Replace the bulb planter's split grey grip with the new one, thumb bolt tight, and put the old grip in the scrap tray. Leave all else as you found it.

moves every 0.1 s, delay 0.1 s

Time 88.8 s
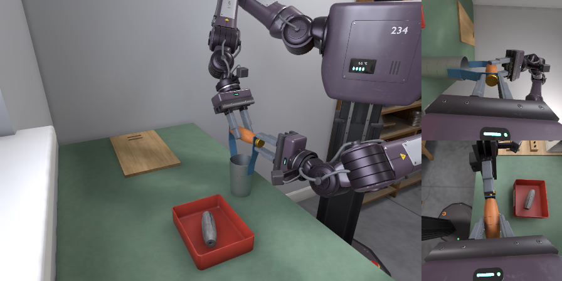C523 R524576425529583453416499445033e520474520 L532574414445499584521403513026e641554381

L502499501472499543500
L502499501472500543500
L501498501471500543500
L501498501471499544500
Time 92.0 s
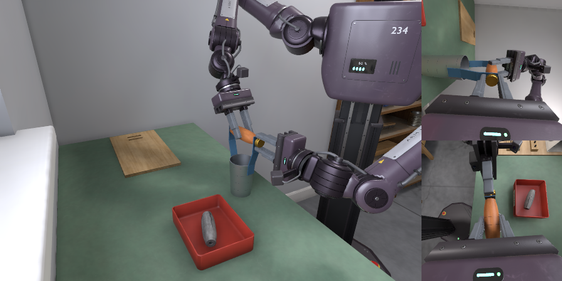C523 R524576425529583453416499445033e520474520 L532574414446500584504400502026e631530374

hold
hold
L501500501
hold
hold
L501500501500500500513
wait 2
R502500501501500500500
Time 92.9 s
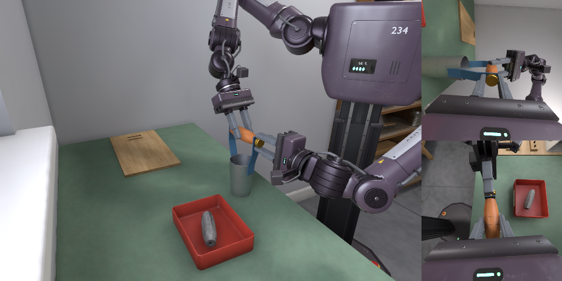C523 R524576425529583453416498445033e520474520 L532574414446500584504400502026e631530374

hold
hold
L502499500502499498500
L502499500513500481500
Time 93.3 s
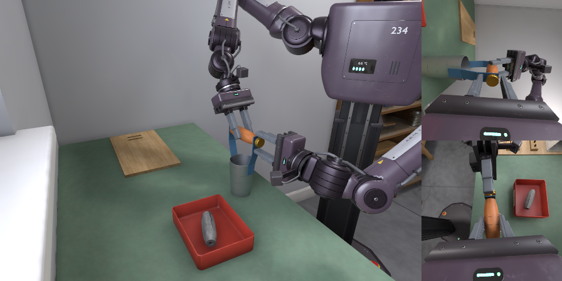C523 R524576425529583453416499446033e520474520 L531575414445500584503400502039e631531374

L502499501524500463500
L502499501529500456500
L502498500530500455500
L501499500529500455500
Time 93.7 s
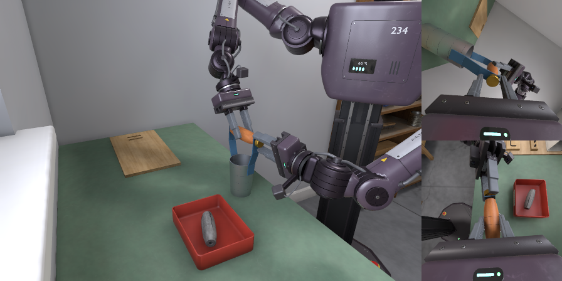C523 R524576425529583453416499446033e520474520 L532575414445499584452419467039e636532371

L501499501529501455500
L502499501530501455500
L502499500529500455500
L501499501529500455500
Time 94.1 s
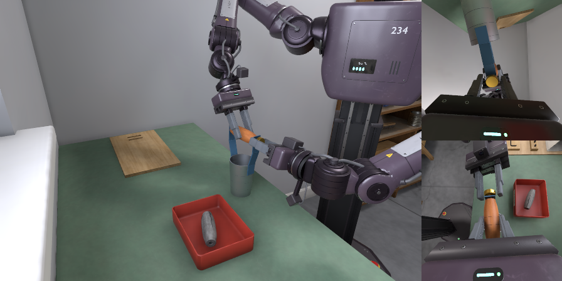C523 R524576425529583453416499446033e520474520 L532575414446499584417489446039e641535370

L501499501529500455500
L502499501529500455500
L501499500529500455500
L501500501529500455500
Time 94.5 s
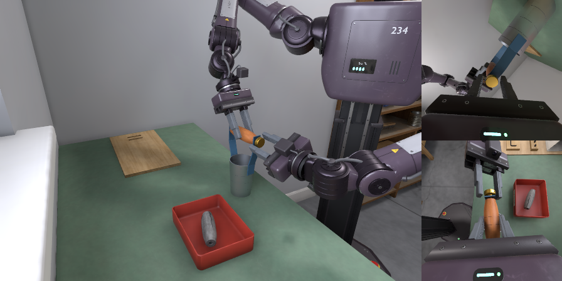C523 R524576425529583453416499446033e520474520 L532575414445499584437567459039e645539369

L501499500529500455500
L502499500529500455500
L502499501529500456500
L501499501529500456500
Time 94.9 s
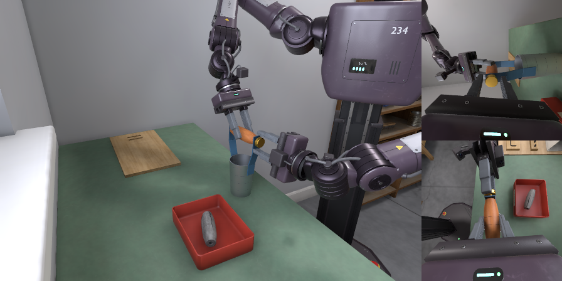C523 R524576425529583453416499446033e520474520 L532575414445500584499600500039e647543370

L501499500529501455500
L501499500529501455500
L501499501529500455500
L501499501529500455500e496506505
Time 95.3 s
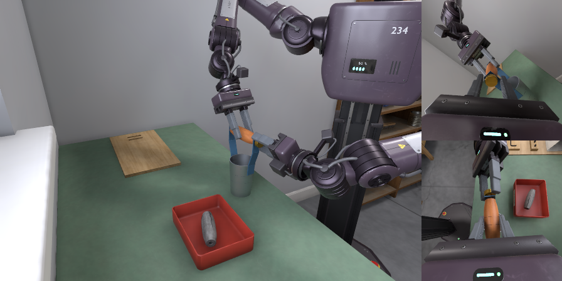C523 R524576425529583453416499446033e520474520 L531575414445500584561568541039e647547373

L502500501530501455500
L502499501530501455500
L501499501529500455500
L501499501529500455500
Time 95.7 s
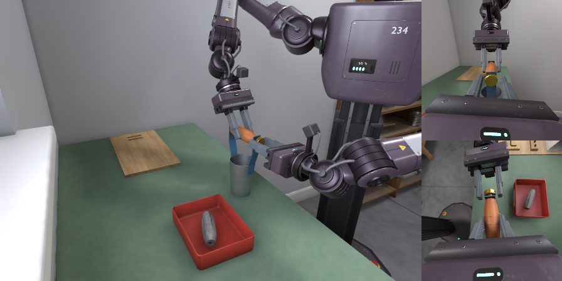C523 R524576425529583453416499446033e520474520 L532575414445499584583490554039e645551376

L502499500529501455500
L502499501529501455500
L501499501529500456500
L501499501530500456500
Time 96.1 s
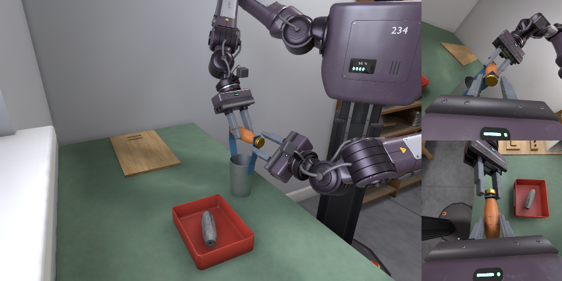C523 R524576425529583453416499446033e520474520 L532575414445500584550420533039e642555380

L501499501529501457500
L502499501521501468500
L502499501512500481500
L502499501506500491500
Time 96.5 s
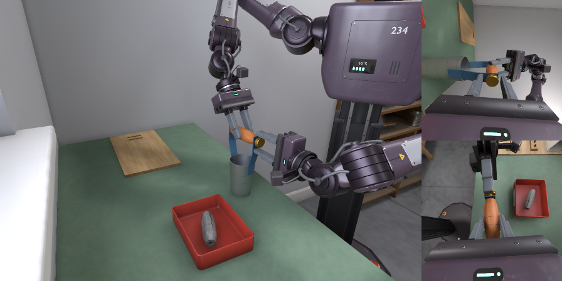C523 R524576425529583453416499446033e520474520 L531575414445499584498400498039e639556383

hold
hold
L501499501499500500461
hold
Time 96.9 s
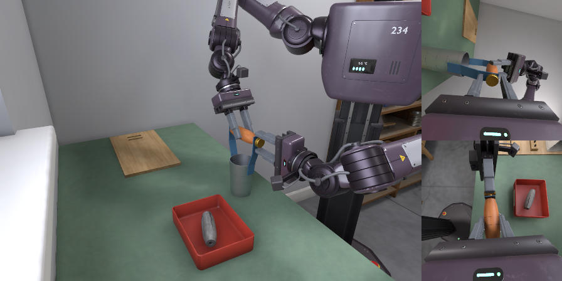C523 R524576425529583453416499446033e520474520 L532575414445499584492400494039e639556383

L502499500500500501500
L502499500
hold
R501500502
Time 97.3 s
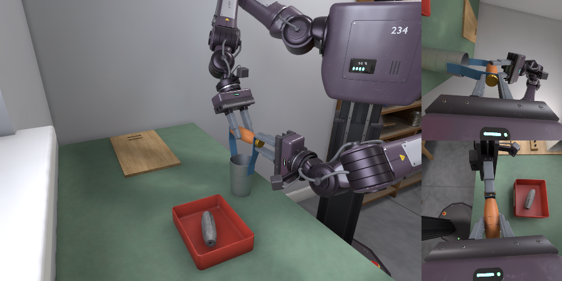C523 R524576425529583453416499446033e520474520 L532575414445499584493400495026e639556383

L501500501498500503500
L501500501488500518500
L502500500477499535500
L502500500472499543500
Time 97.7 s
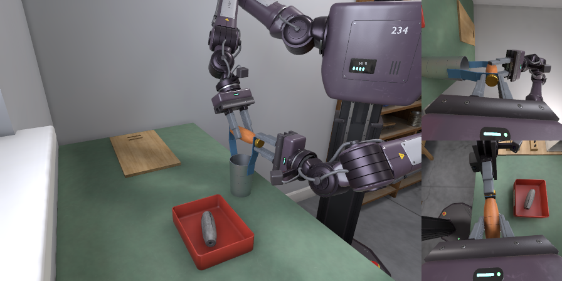C523 R524576425529583453416499446033e520474520 L531575414445499584520403512026e640555382

L502499501471500544500e508491488
L502499501471500544500
L502499500471499544500
L502499500472499543500
